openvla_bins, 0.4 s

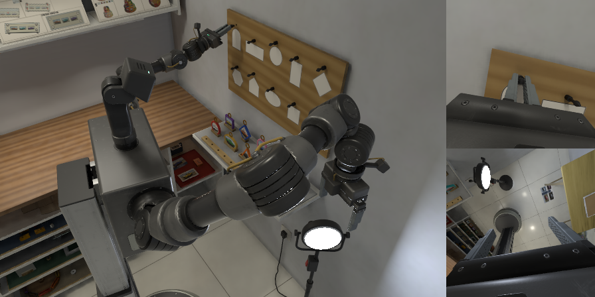R 290 152 891, 3 77 64, 37 58 -72, 110. L 20 -575 1666, 78 -59 20, 56 52 -65, 13. Base. Camera 1209, -3 -77 -63

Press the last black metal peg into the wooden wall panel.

128 128 128 128 128 128 255 134 126 131 128 122 124 0 128 128 128
